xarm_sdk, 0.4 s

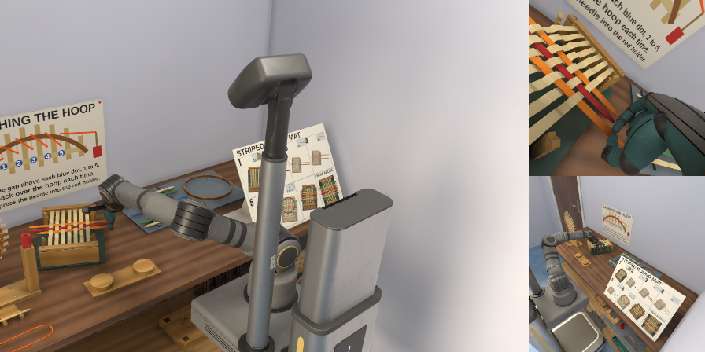R 533 222 59, 0 -1 -100, 91 -42 0, 0, tips 15 29 90, 16 46 92, 6 37 56. Base. Camera -763 869 990, 64 -62 -46, -67 -74 8
arm.set_servo_cartesian([533.4, 222.5, 59.0, 179.8, 0.3, 64.9])
arm.set_gripper_position(2)
arm.move_thumb(14.7, 28.6, 90.4)
arm.move_index(15.9, 46.1, 91.8)
arm.move_middle(5.6, 36.7, 56.0)
base.move(0.0, 0.0, 0.0)

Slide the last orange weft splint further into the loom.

arm.set_servo_cartesian([544.0, 244.7, 58.1, 179.9, -0.1, 64.9])
arm.set_gripper_position(1)
arm.move_thumb(15.6, 32.9, 88.1)
arm.move_index(16.5, 42.2, 89.7)
arm.move_middle(5.6, 37.5, 54.7)
base.move(0.1, 0.2, 0.0)
